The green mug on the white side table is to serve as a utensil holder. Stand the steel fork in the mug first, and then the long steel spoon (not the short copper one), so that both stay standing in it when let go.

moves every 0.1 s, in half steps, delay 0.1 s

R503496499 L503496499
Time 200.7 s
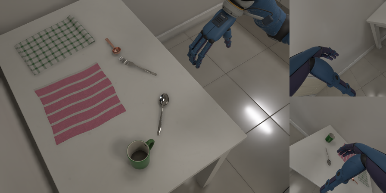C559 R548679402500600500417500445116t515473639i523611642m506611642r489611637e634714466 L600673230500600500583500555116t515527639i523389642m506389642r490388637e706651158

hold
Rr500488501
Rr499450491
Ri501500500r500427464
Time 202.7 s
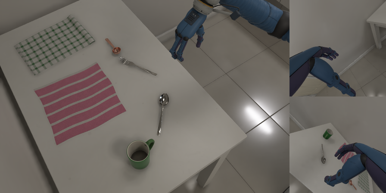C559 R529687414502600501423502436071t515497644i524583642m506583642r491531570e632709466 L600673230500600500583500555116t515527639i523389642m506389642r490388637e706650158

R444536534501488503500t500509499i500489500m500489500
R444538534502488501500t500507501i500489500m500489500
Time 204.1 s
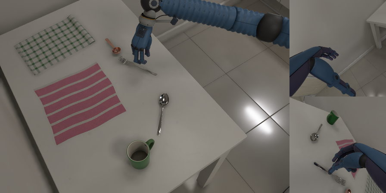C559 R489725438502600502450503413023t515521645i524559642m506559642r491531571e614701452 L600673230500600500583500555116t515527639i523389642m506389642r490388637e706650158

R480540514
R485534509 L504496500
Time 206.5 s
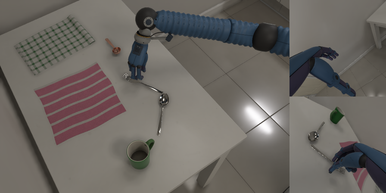C559 R486736424502600504454504411020t515524644i524559642m506560642r491531570e612707447 L600673230501600500583500555116t515527639i523389642m506389642r490388637e706651158

R515516464499498502500 L503496499
R509510482
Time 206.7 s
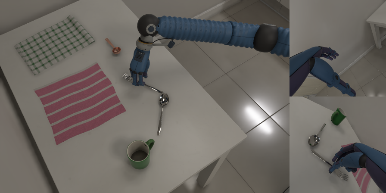C559 R488738419502600504455504411020t515524644i524559642m506560642r491531570e613709448 L600673230500600500583500555116t515527639i523389642m506389642r490388637e706651158

hold
hold
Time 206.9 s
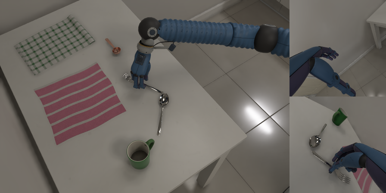C559 R488740418501600504455504411020t515524644i524559642m506560642r491531570e614711448 L600673230500600500583500555116t515527639i523389642m506389642r490388637e706651158

hold
R503498499500502500500
R501502498
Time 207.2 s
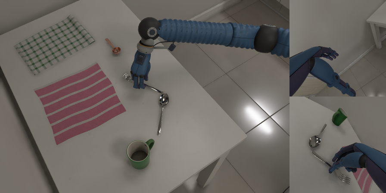C559 R488740418501600503455503411020t515524644i524559642m506560642r491531570e614711448 L600673230500600500583500555116t515527639i523389642m506389642r490388637e706651158

R501506498498502499500
R503506499498502499500
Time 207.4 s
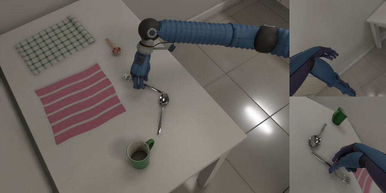C559 R488740417501600503454504411020t515524644i524559642m506560642r491531570e614711448 L600673230500600500583500555116t515527639i523389642m506389642r490388637e706651158

R503506499500502500500
R503506499
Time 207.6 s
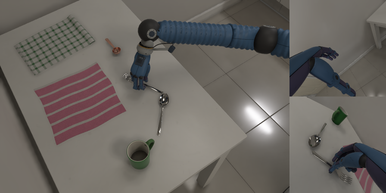C559 R488742417502600503454503411020t515524644i524559642m506560642r491531570e614711447 L600673230500600500583500555116t515527639i523389642m506389642r490388637e706651158

R503506499
R503506502
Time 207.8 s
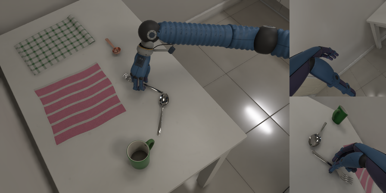C559 R488743417502600503453503412020t515524644i524559642m506560642r491531570e614712447 L600673230500600500583500555116t515527639i523389642m506389642r490388637e706651158

R504506500
R503506499
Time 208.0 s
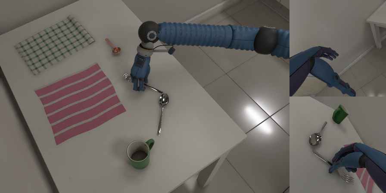C559 R488744417502600503453503412020t515524644i524559642m506560642r491531570e614712447 L600673230500600500583500555116t515527639i523389642m506389642r490388637e706651158

R503506499
R503494499
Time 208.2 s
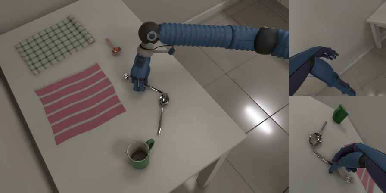C559 R488745417502600503453503412020t515524644i524559642m506560642r491531570e615713447 L600673230500600500583500555116t515527639i523389642m506389642r490388637e706651158

hold
Rt499499500
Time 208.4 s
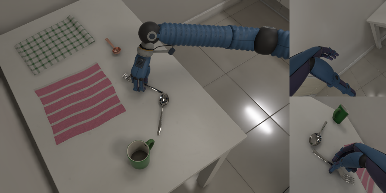C559 R488744417502600503453503412020t515524644i524559642m506560642r491531570e614713447 L600673230500600500583500555116t515527639i523389642m506389642r490388637e706651158

R504496500
hold
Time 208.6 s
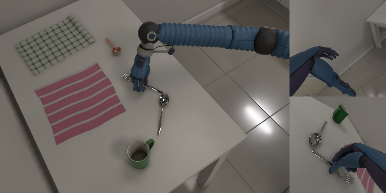C559 R488744417502600503453503412020t515524644i524559642m506560642r491531570e614713447 L600673230501600500583500555116t515527639i523389642m506389642r490388637e706651158

Rt500499500
R502498501
R502504501
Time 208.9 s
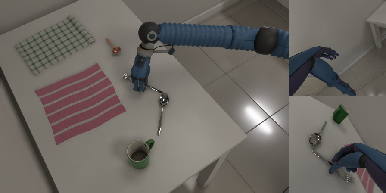C559 R488744417502600503453503412021t514524644i524559642m506560642r491531570e614713447 L600673230500600500583500555116t515527639i523389642m506389642r490388637e706651158

R504508500t500503500i500497500m500497500
R504508500t500505500i500496501m500495500
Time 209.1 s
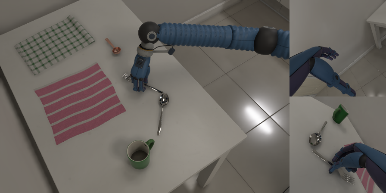C559 R488745417502600503453503412021t515524644i524559642m506560642r491531570e614713447 L600673230500600500583500555116t515527639i523389642m506389642r490388637e706651158

hold
Rt500505500i500496501m500495500
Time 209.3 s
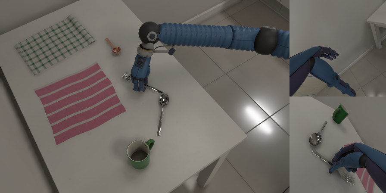C559 R488745417501600503453503412018t515524644i524557642m506557642r491531570e615713447 L600673230500600500583500555116t515527639i523389642m506389642r490388637e706651158

Rt500505500i500495500m500495500
Ri500495500m500495500
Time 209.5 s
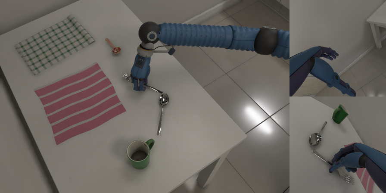C559 R488744417501600502453503412014t515526644i524556642m506554642r491531570e614713447 L600673230500600500583500555116t515527639i523389642m506389642r490388637e706651158

Rt500505500i500495500m500495500
Ri500496501m500495500
